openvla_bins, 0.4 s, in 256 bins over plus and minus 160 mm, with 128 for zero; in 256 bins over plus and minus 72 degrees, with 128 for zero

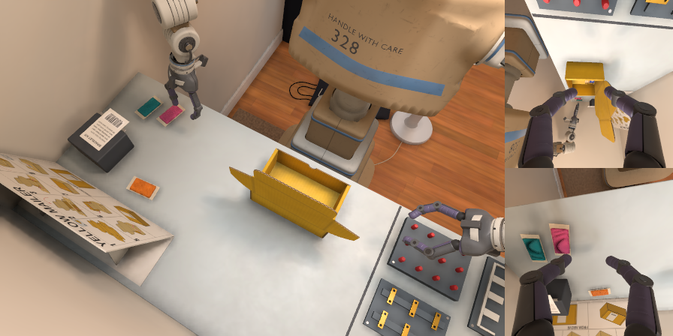R -192 -168 932, -14 54 83, 76 60 -26, 53, tips 0 -35 146, 0 35 147. L 346 126 713, -63 5 78, -39 84 -37, 42, tips 0 32 146, 0 -26 146. Base. Camera 873, 1 -41 -91

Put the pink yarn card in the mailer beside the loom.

100 105 156 128 129 130 108 128 128 128 128 128 128 128 128 128 128 128 128 81 128 127 128 128 128 128 128 128 128
